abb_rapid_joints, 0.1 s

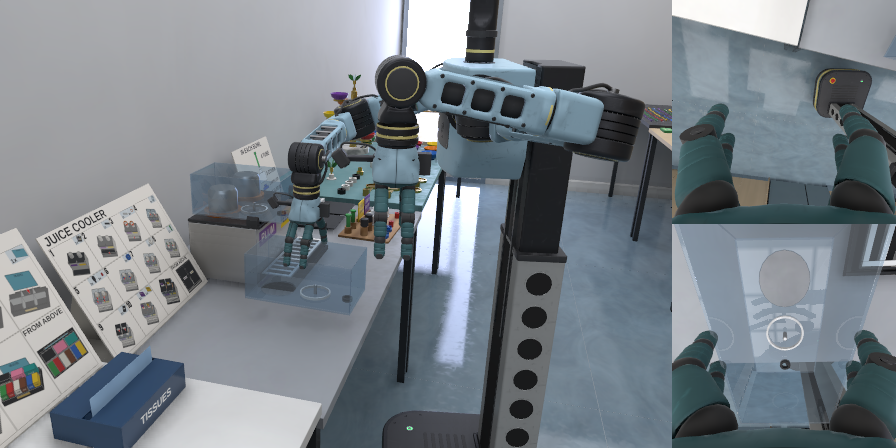R joints 71 -4 -91 72 -109 84 0, 418 105 169, 0 0 -100, -21 -98 -1, 112, tips 19 -74 125, 19 78 124, -19 78 124, -19 -75 126. L joints 86 124 -72 119 -81 101 -94, 236 528 377, 0 0 -100, 0 -100 0, 112, tips 19 66 131, 19 -66 131, -19 -66 131, -19 66 131. Torso joints 750. Base. Camera 259 1355 677, 7 -94 -33, -100 -8 2
T_ROB_R: MoveAbsJ [70.8,-4.3,-91.4,72.5,-108.6,83.9,0.2], vmax, fine, tool0;
T_ROB_R: g_MoveTo 111.7;
T_ROB_R: Set_thumb [18.9,-74.4,125.2];
T_ROB_R: Set_index [18.6,78.1,123.8];
T_ROB_R: Set_middle [-18.6,78.1,123.9];
T_ROB_R: Set_ring [-18.6,-74.7,125.7];
T_ROB_L: MoveAbsJ [85.7,124.4,-72.4,119.2,-80.9,101.0,-93.9], vmax, fine, tool0;
T_ROB_L: g_MoveTo 111.7;
T_ROB_L: Set_thumb [18.6,66.1,131.0];
T_ROB_L: Set_index [18.6,-66.1,131.0];
T_ROB_L: Set_middle [-18.6,-66.1,131.0];
T_ROB_L: Set_ring [-18.6,66.1,131.0];
Set_torso [750.1];
Set_base [0.0,0.0,0.0];

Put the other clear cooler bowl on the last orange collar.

T_ROB_R: MoveAbsJ [77.8,-0.4,-85.5,79.3,-102.9,91.9,1.2], vmax, fine, tool0;
T_ROB_R: Set_thumb [18.9,-42.9,133.2];
T_ROB_R: Set_index [18.6,23.1,132.8];
T_ROB_R: Set_middle [-18.6,23.1,132.9];
T_ROB_R: Set_ring [-18.6,-25.9,133.2];
T_ROB_L: MoveAbsJ [85.7,124.4,-72.4,119.2,-81.0,101.0,-93.9], vmax, fine, tool0;
Set_base [0.0,0.1,0.0];
